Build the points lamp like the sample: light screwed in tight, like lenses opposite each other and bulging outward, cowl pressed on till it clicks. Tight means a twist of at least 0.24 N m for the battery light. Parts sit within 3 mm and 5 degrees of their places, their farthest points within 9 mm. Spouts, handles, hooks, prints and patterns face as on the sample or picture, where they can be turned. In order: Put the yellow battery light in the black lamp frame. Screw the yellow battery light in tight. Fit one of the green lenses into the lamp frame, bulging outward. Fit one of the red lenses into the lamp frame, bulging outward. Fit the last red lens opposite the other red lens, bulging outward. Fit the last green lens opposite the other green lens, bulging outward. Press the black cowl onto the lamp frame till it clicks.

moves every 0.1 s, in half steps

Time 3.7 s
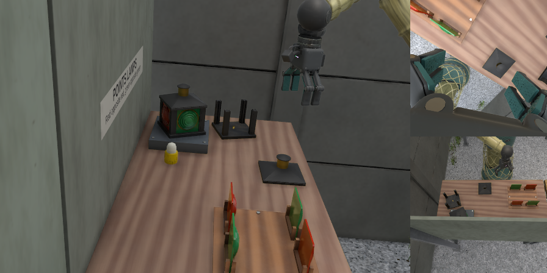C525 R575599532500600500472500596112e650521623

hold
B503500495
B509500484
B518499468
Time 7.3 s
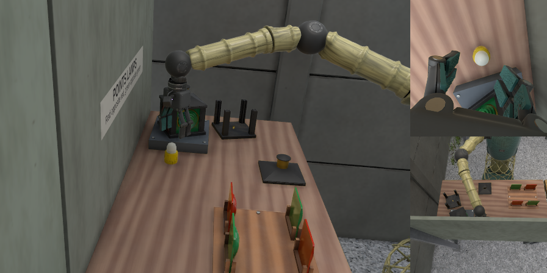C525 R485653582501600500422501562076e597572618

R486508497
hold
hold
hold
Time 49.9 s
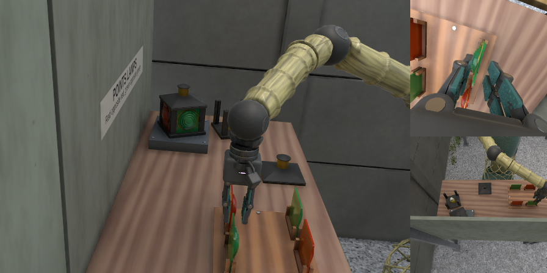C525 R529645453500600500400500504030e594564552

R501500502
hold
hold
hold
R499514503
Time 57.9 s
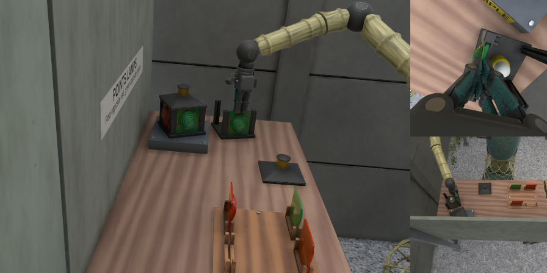C525 R547653644500600500474500596003e656559678

R500500500
R500502500
R499498498
hold
hold
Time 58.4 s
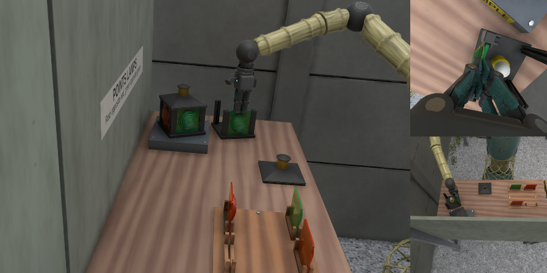C525 R547653644500600500474500596003e656559678

hold
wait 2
R501498497501498502520
hold
hold
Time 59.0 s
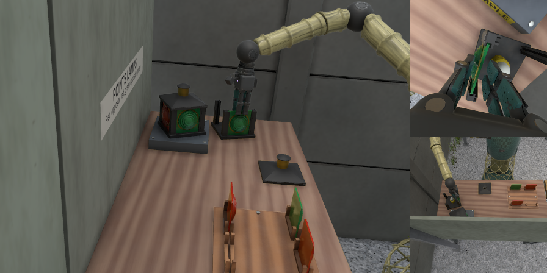C525 R547652643500600500473500596026e656558678

R500496500
R500480500
R501460497
R503440481
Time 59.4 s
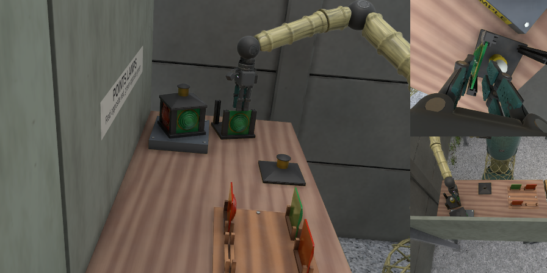C525 R547647643499600500473500596026e657557678

R505432459500498500504e506472489
R511444425500490500500e495474483
R515466395499484498500e483472474
R518488377499478498500e472474468
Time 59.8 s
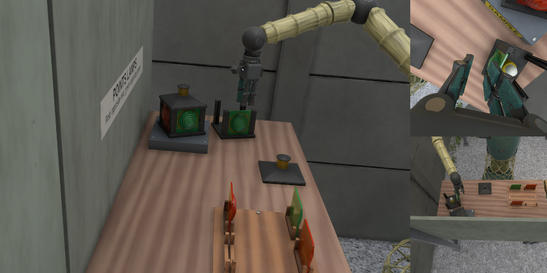C525 R550637626500600500465500594030e657551674

R518500372500474500500e466476464
R520506372500474500500e461480462
R518506372500474500500e457482457
R518508370498472501500e454484454
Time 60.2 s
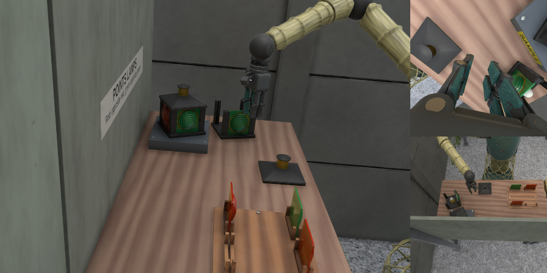C525 R554638598499600501447499585030e648545666

R518508370497472499500e452484450
R519506370497472499500e450484444
R518506372500472500500e449486441
R518506372500474500500e447486437
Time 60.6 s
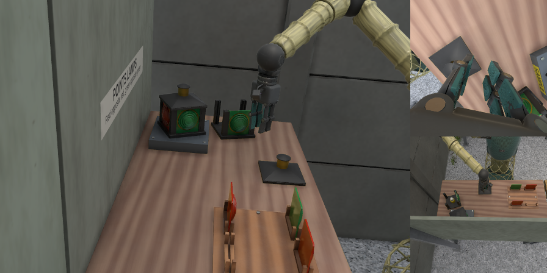C525 R558639570499600501430499572030e637541653

R518506372498474501500e448488433
R519506370497472499500e446492429
R518506372497472499500e447494426
R518506372498472501500e447496420
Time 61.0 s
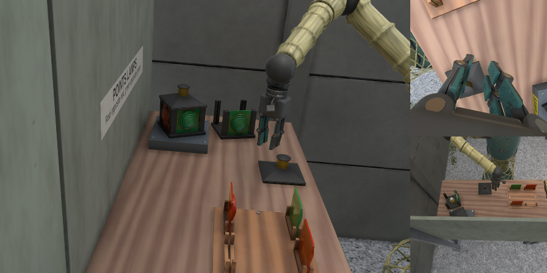C525 R561640546500600500419500558030e626539637

R520508372498474501500e450500417
R520506372498474501500e450502412
R518506372498472501500e452504411
R518506372498472501500e455508408
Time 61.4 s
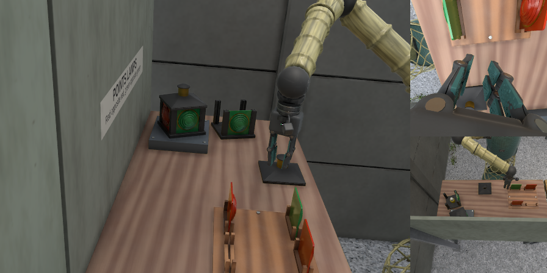C525 R566642515499600500407499538030e615539618

R518506372497474499500e458510405
R518506372497474499500e461514401
R519506374498474501500e465516400
R518506372498472501500e468520398
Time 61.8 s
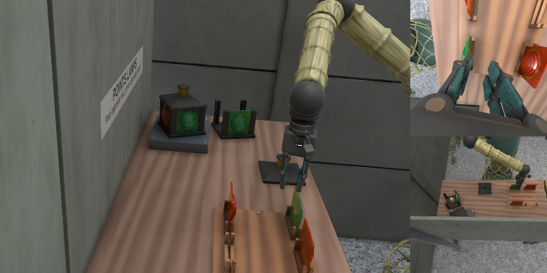C525 R570643487500600500402500519030e606541596

R517504375498474501500e473520399
R519506385500480500500e479520403
R517506396498486501500e486518411
R513504413498492501500e492516426
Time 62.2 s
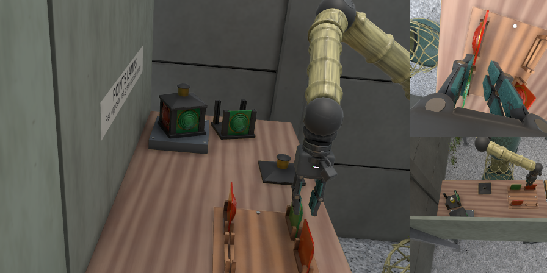C525 R573645463500600500400500504030e601545574

R509502430498496501500e495512439
R506502450e498508458
R505502468e498506473
R503500486
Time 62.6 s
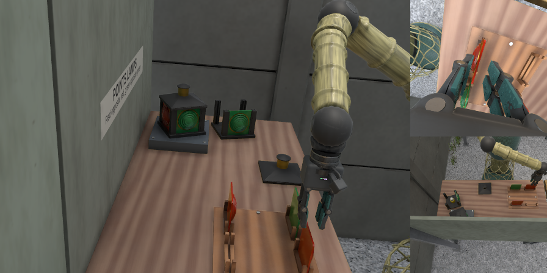C525 R574645453500600500400500503030e601548564

hold
hold
hold
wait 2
R501500502
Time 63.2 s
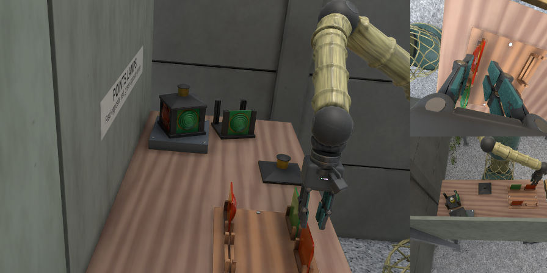C525 R575645453500600499400500504030e601548564

hold
hold
hold
R500516500503498501500
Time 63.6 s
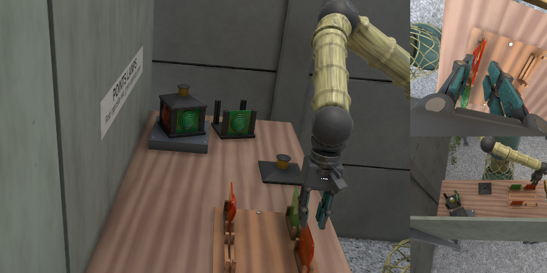C525 R575645453500600499400500504030e601547564

R502530499
R502534499
R500530500
R501524502e491516499
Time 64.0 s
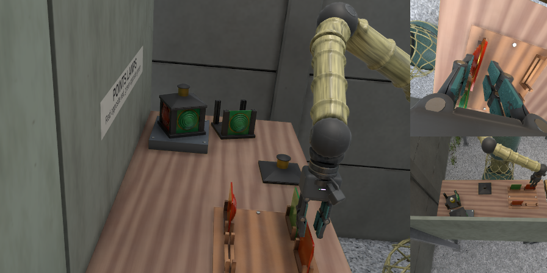C525 R575652453499600500400499503030e600549562

R502516499500498500470
R502508499
hold
hold
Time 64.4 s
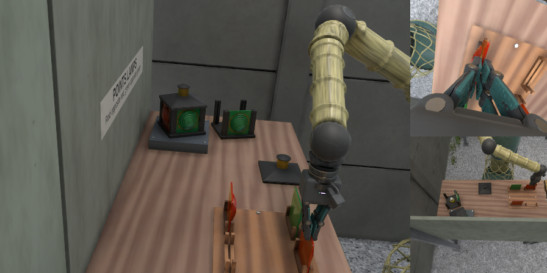C525 R575654453499600500400499502003e599551562

hold
hold
R500482500
R500462500
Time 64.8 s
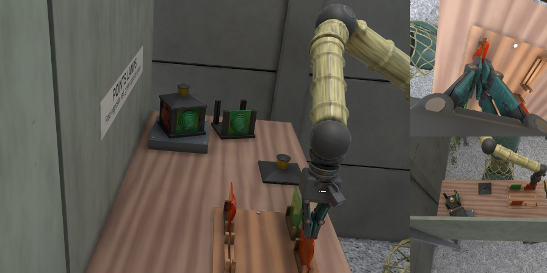C525 R575653453500600500400500502003e599551562

R500434500
R499412503500502500500e517466517
R497392510500506500500e521460526
R493384526500512500500e529452536
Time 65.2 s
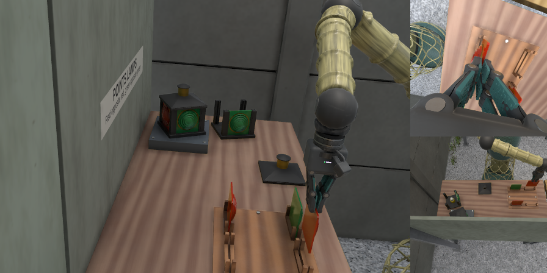C525 R574632455499600500400499505003e603543566

R489388549500524500500e535446551
R484402573499536498500
R477424595499544498500
R474444609500550500500e538456584
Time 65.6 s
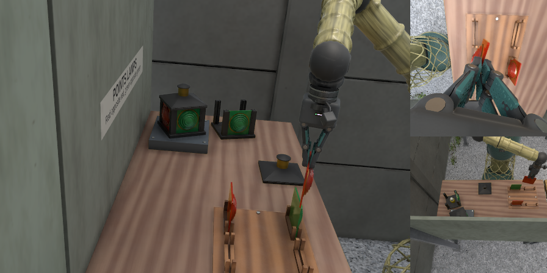C525 R571614469500600500404500528003e611531579

R473460616502552499500e537466589
R471472621502552499500e538470586
R469484624502552499500e540476585
R470490626500554500500e541480583
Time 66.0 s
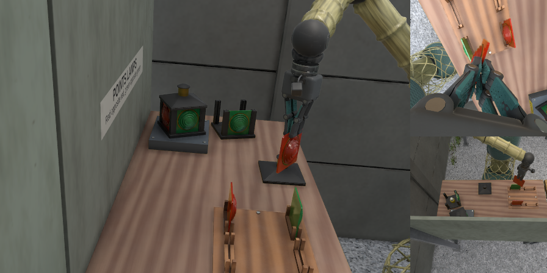C525 R565608495500600500422500563003e620525599

R469496624500552500500e540486579
R469500624502552499500e539488573
R469502624502552499500e540490568
R469502624502552499500e541492566
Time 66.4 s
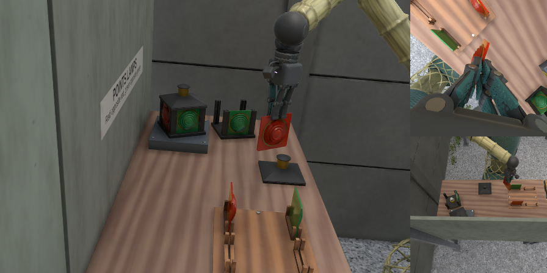C525 R559607522500600500452500588003e629522615

R470502626500552500500e540494564
R469502624500552500500e539496560
R471502623502552499500e538498554
R469502624502554499500e536500548
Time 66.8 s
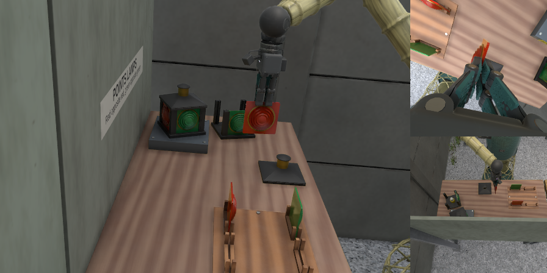C525 R552608552500600500494500600003e637522629

R469500624503554501500e535500546
R469502624503552501500e532502543
R469502624500552500500e529504540
R469502624500552500500e527504537
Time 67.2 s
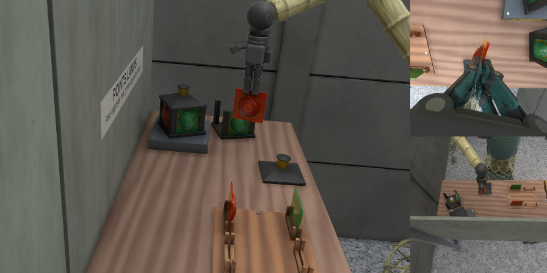C525 R545609579500600499534501594003e644523639

R471502623502552499500e523506532
R471502623503552501500e519508527
R469502624503552501500e516508524
R469500624500552500500e511510523
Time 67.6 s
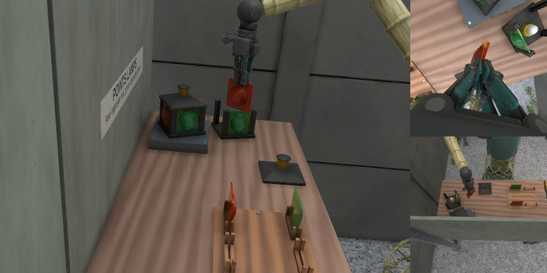C525 R539610606500600499567500574003e649525646

R471500621500552500500e505510519
R469502624503552501500e502512516
R471502621503550501500e497516514
R472504619503546501500e493518514
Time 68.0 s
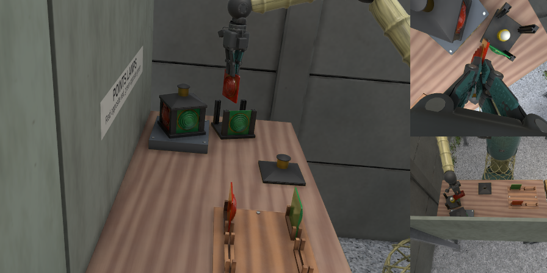C525 R533610633500600499590500543003e650528650

R472512610503536501500e488522513
R475524596503526501500e484526515
R481536572500514500500
R488542546500506500500
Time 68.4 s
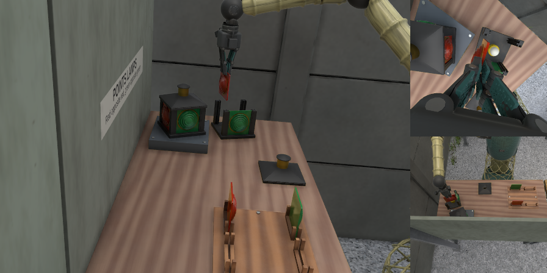C525 R529617652500600499596500527003e647534654

R494538522
R498528505503500501500
R501514497
hold
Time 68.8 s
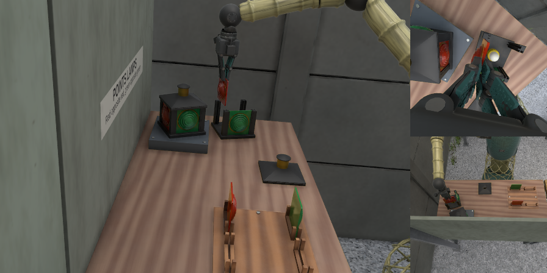C525 R528623654500600500596500527003e645536655

hold
hold
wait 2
R500496496
hold
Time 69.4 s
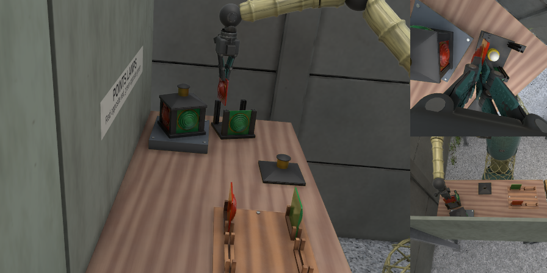C525 R528622654500600500596500527003e645536655

hold
hold
R502504499
R502510499
R502514499500502500500
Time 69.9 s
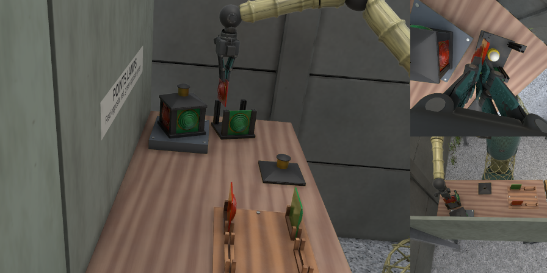C525 R528624654500600500596500527003e645536655

R503514501501502497500
R502516499e496510506
R499520498500500500500
R500532500
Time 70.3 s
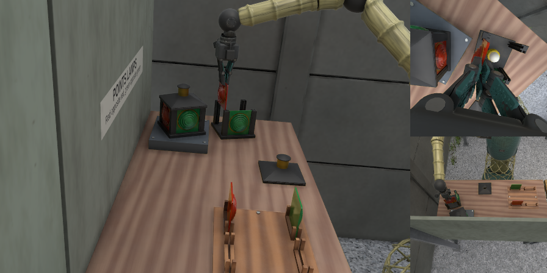C525 R529627654501600501597499526003e644538656

R502542499
R501554497
R499562498
R500568500e484528508
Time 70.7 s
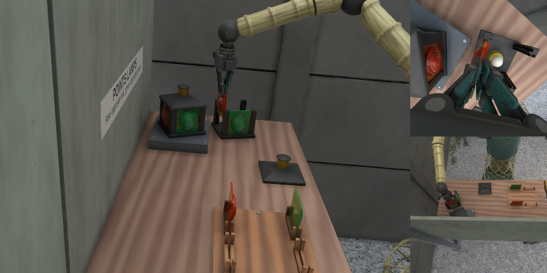C525 R529637654501600500597499526003e641541657

R500564500e487528510
R502550499e490520506
R501536497e491514504
R501522497
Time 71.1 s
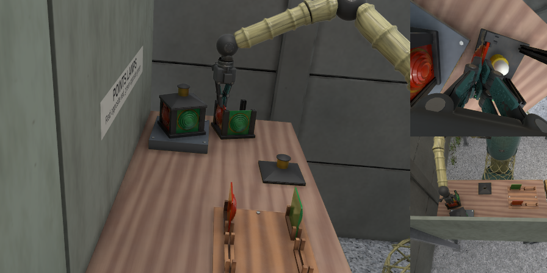C525 R529650654501600500597499526003e639546658

R502512499
R500504500
hold
hold
